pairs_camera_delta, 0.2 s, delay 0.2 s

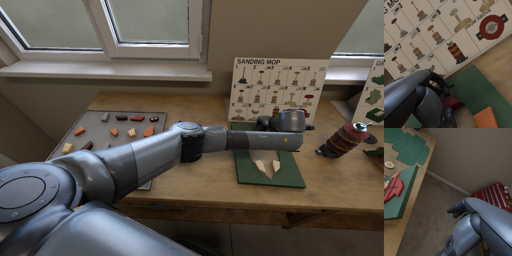R 707 26 191, -24 67 70, 85 49 -18, 96, tips 17 -13 122, 29 106 123, 6 107 125, -18 107 121. L 332 28 700, 1 66 75, 4 75 -66, 11, tips 17 -27 108, 25 -64 109, 6 -45 63, -14 -43 56. Base. Head 22 48. Camera 1340, 0 -67 -74

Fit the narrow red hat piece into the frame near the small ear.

R: position x=+0 y=+0 z=+0 thumb thumb_x=+0 thumb_y=+0 thumb_z=+0 | L: position x=+0 y=+0 z=+1 grip=-4 thumb thumb_x=+0 thumb_y=-2 thumb_z=+0 index index_x=+0 index_y=+2 index_z=-1 middle middle_x=+0 middle_y=+0 middle_z=+0 ring ring_x=+0 ring_y=+0 ring_z=+0 | base forward=+0 left=+0 turn_left=+0.0 | head pan=-0.1 tilt=+0.0
